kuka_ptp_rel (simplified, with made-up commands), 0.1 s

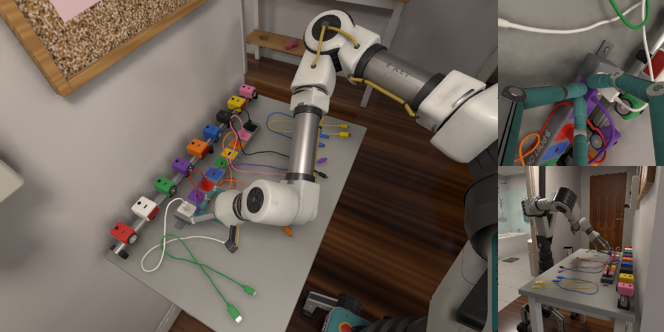R joints 102 30 -127 134 28 -82 122, 580 -36 35, 69 -1 -72, 72 -1 69, 6, tips 0 1 198, 13 6 199, -12 6 199. Torso joints 276. Base. Camera 277 201 681, 32 -53 -79, -88 -47 -4

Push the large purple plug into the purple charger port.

PTP_REL {A1 -0.80, A2 0.32, A3 0.74, A4 -0.30, A5 -0.21, A6 -0.18, A7 -0.75}
GRIP(0.0)
